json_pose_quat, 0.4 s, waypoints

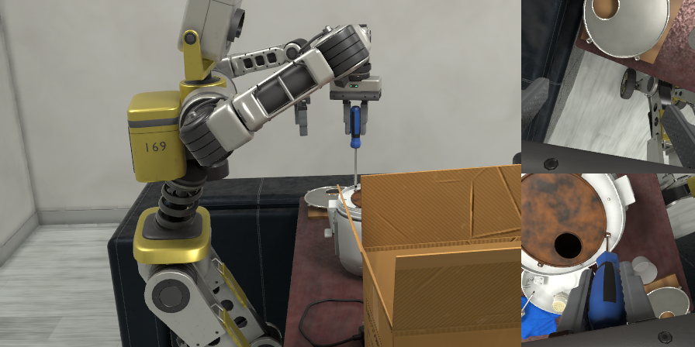R 380 36 324, -3 -1 -100, -95 32 2, 24. L 288 391 241, 0 0 -100, 0 -100 0, 110. Base. Camera 97 -1621 817, 3 94 -33, 100 -6 -7
{"right": {"position": [0.380, 0.036, 0.324], "rotation": [0.012, 0.581, -0.814, -0.005], "gripper": 0.024}, "left": {"position": [0.288, 0.391, 0.241], "rotation": [0.000, -1.000, -0.001, 0.000], "gripper": 0.110}, "base": [0.000, 0.000, 0.000]}

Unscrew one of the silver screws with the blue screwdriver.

{"right": {"position": [0.379, 0.037, 0.325], "rotation": [0.014, 0.164, -0.986, 0.005], "gripper": 0.000}, "left": {"position": [0.288, 0.390, 0.241]}, "base": [0.001, 0.000, 0.000]}
